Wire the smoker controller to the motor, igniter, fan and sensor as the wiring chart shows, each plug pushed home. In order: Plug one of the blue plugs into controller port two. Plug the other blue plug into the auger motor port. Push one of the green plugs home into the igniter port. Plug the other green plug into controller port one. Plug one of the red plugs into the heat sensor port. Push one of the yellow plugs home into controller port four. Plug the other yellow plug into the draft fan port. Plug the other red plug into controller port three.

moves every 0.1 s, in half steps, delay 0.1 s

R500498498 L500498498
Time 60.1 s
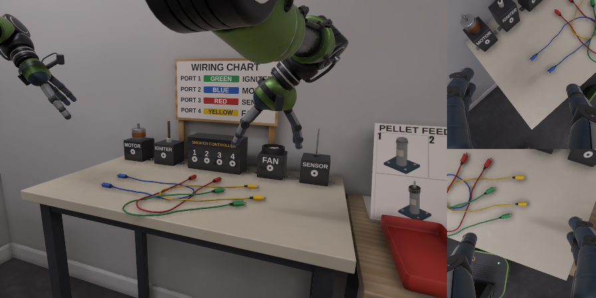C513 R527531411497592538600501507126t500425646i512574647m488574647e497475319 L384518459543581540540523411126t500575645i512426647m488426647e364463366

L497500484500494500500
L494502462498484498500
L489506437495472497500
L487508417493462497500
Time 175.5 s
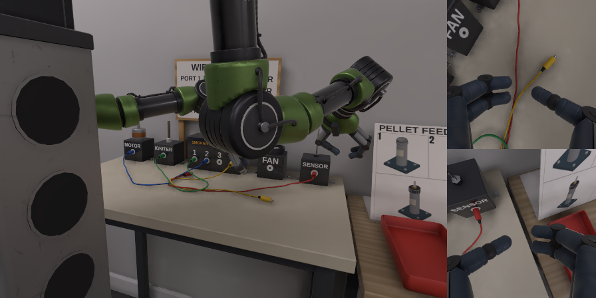C513 R584545435538585536580489441024t500479629i512521631m488520631e506514357 L517559440551584520503521402025t500521630i512480631m488480630e413512402

L513530458519542503500
L511524463516536502500
L508518473512528502500
L504510483
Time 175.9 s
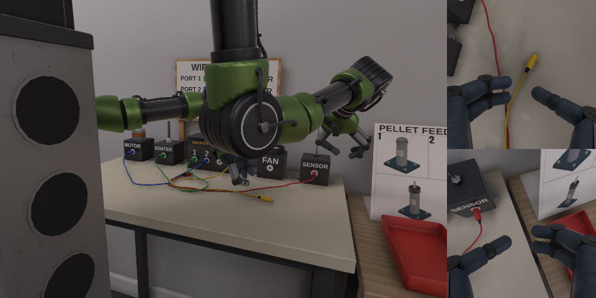C513 R584545435538585536580489441024t500479629i512521631m488520631e506514357 L519565433554583516480532407025t500521630i512480631m488480630e415512401

L501504491504508500500
hold
hold
hold
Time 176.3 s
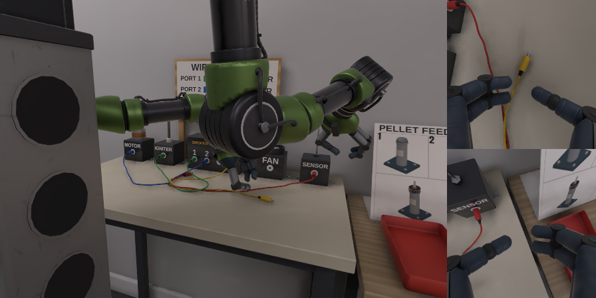C513 R584545435538585536580489441024t500479629i512521631m488520631e506514357 L520566431554583515473535410025t500521630i512480631m488480630e416512401

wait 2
L506504500498502510500
L513508501495504519500
L522512502493508529500
L527514502490510534500
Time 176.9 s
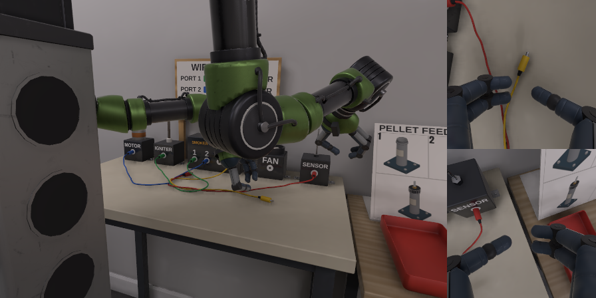C513 R584545435538585536580489441024t500479629i512521631m488520631e506514357 L521567431551585514470533410025t500521630i512480631m488480630e419511402

L529514503492510538500
L529514503492510538500
L529514501492510538500
L528516499491510536500
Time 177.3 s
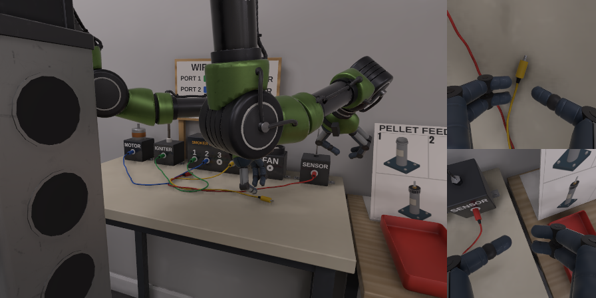C513 R584545435538585536580489441024t500479629i512521631m488520631e506514357 L525570431533594507460521411025t500521630i512480631m488480630e435505409

L523526499492508532500
L517534499495506524500
L507536501497504514500
L500532500
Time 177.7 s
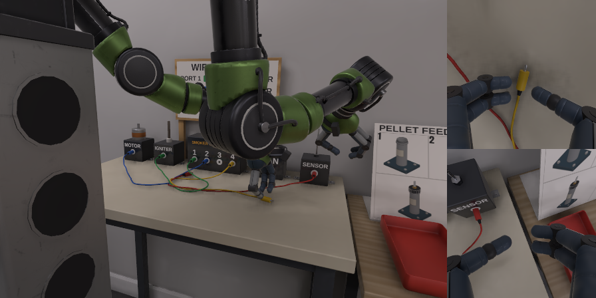C513 R584545435538585536580489441024t500479629i512521631m488520631e506514357 L530575431515599502453509412025t500521630i512480631m488480630e453493415

L497520499
hold
hold
R500500500 L496508500
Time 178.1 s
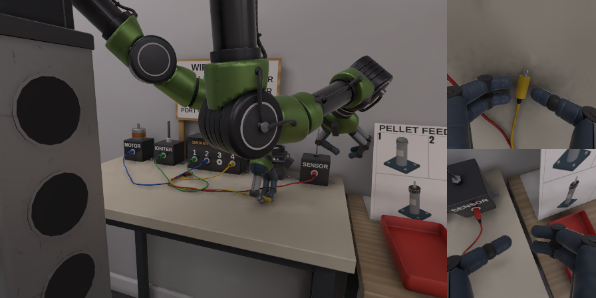C513 R584545435539585536580489441024t500479629i512521631m488520631e506514357 L530578431512599501452507413023t500520628i512480631m488480630e458487417

hold
Lt500503503
Lt500498502i500505500m500505500
Lt500497502
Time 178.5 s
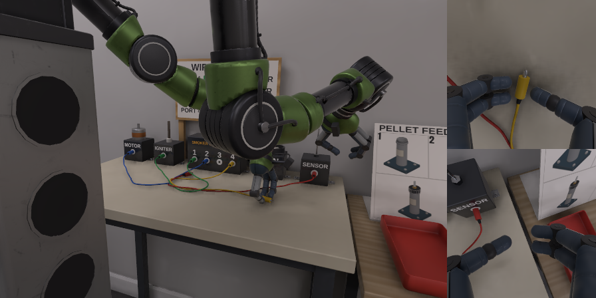C513 R584545435538585536580489441024t500479629i512521631m488520631e506514357 L530578431512599501451506413023t500519628i512480631m488480631e458487417

Li500505500m500505500
Lt500497502i500506500m500505500
Lt500497502i500505500m500505500
Li500506500m500505500
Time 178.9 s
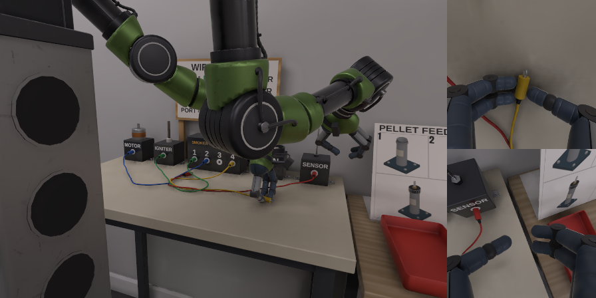C513 R584545435538585536580489441024t500479629i512521631m488520631e506514357 L530578431512599501452506413012t500515628i512486631m488486630e458487417

Lt500502502i500501499m500501500
Lt500495497i500506496m500505497
Lt500488492i500511493m500510494
Lt500482487i500515490m500515491
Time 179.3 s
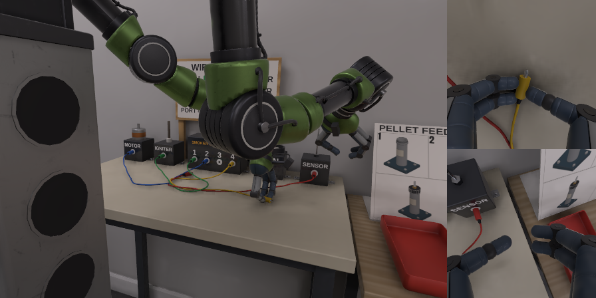C513 R584545435538585536580489441024t500479629i512521631m488520631e506514357 L530578431512599501452507413008t500513627i512489630m488488630e458487417

Lt500484489m500514492
Li500515492
L496496500
L496482500
